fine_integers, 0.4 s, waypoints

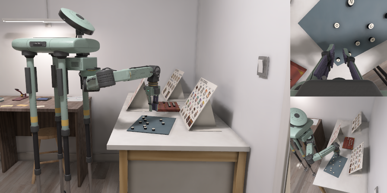R 646 40 80, 0 0 -100, -55 -83 0, 25. Base. Camera 1022 -1515 462, -26 95 -19, 96 27 1
64628,3951,8026,-30043,9047,-33,2465,0,0,0

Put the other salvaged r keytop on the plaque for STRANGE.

60343,-6841,5336,-30813,6263,28,2467,3,-1,0
